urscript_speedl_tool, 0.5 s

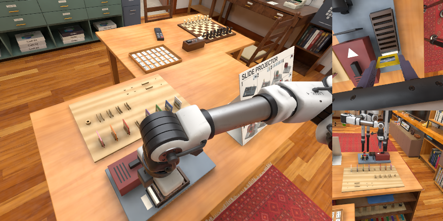R 15 450 147, 0 100 0, 58 0 -81, 49. Base. Camera 578, 7 75 66, 100 -9 0

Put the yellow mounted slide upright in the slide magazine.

speedl(in_tool([-0.004, 0.009, 0.052, 0.00, 0.00, 0.00]), a=5)
rq_move(153)
set_base([0.000, 0.000, 0.000])
